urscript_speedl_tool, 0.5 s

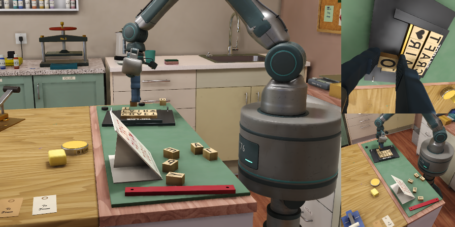R -133 348 1605, 0 98 -20, 5 -20 -98, 38. Base. Camera 429, 0 24 97, 100 0 0

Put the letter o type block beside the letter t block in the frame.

speedl(in_tool([0.002, -0.007, 0.035, 0.00, 0.00, 0.00]), a=5)
rq_move(163)
set_base([0.000, 0.000, 0.000])
